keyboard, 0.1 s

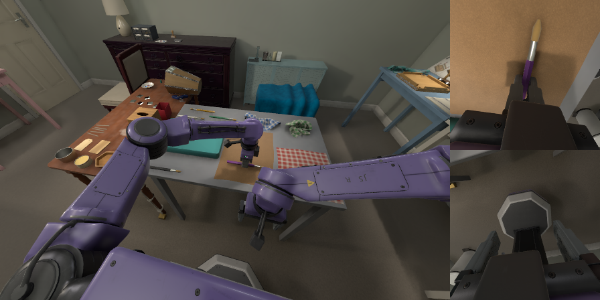R 101 485 144, 0 100 0, 97 0 -23, 94. L 94 567 417, -1 100 -1, -20 -1 -98, 12. Base. Camera 591, 0 75 66, 100 0 0

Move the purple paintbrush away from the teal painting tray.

L> f2 x2
